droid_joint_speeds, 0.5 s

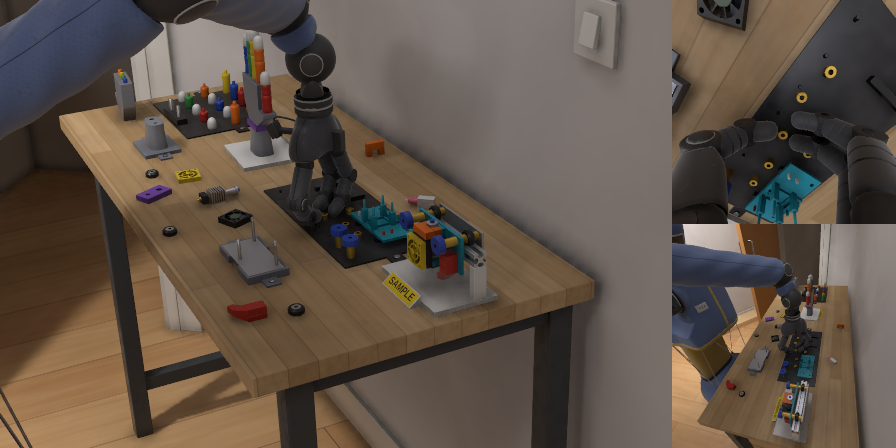R joints 125 22 -121 106 -65 26 124, 734 -56 7, 0 0 -100, 68 74 0, 14, tips 0 -19 159, 15 17 160, -15 17 160. Torso joints 403. Base. Camera 449 -1667 759, 17 89 -42, 98 -21 -5

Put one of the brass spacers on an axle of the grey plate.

[0.00, 0.00, 0.00, 0.00, 0.00, 0.00, 0.00, 1.00, 0.000, 0.015, -0.004, 0.000, -0.019, -0.002, 0.000, -0.017, 0.000, 0.000, 0.000, 0.000, 0.000]
